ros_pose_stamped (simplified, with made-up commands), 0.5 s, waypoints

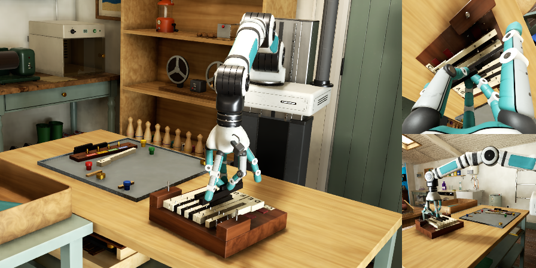R 772 178 926, -1 1 -100, -27 -96 -1, 6, tips 0 -12 146, 98 -32 141, 6 9 146, -6 9 146, -89 -29 145. Base. Camera 1815 628 1358, -86 -43 -26, -46 89 5
pose: {position: {x: 0.7716, y: 0.1782, z: 0.9257}, orientation: {x: -0.990, y: 0.138, z: 0.007, w: 0.005}}
gripper: {position: 0.0059}
thumb: {thumb_x: 0.0000, thumb_y: -0.0119, thumb_z: 0.1456}
index: {index_x: 0.0980, index_y: -0.0317, index_z: 0.1413}
middle: {middle_x: 0.0060, middle_y: 0.0085, middle_z: 0.1461}
ring: {ring_x: -0.0061, ring_y: 0.0086, ring_z: 0.1458}
little: {little_x: -0.0890, little_y: -0.0291, little_z: 0.1451}
base: {forward: 0.0000, left: 0.0000, turn_left: 0.000}

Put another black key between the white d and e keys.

pose: {position: {x: 0.7794, y: 0.1937, z: 0.9074}, orientation: {x: -0.990, y: 0.138, z: 0.004, w: 0.007}}
gripper: {position: 0.0146}
thumb: {thumb_x: 0.0000, thumb_y: 0.0157, thumb_z: 0.1243}
index: {index_x: 0.1000, index_y: -0.0322, index_z: 0.1406}
middle: {middle_x: -0.0060, middle_y: -0.0144, middle_z: 0.1281}
ring: {ring_x: 0.0061, ring_y: -0.0133, ring_z: 0.1278}
little: {little_x: -0.0887, little_y: -0.0289, little_z: 0.1452}
base: {forward: -0.0001, left: -0.0002, turn_left: 0.000}
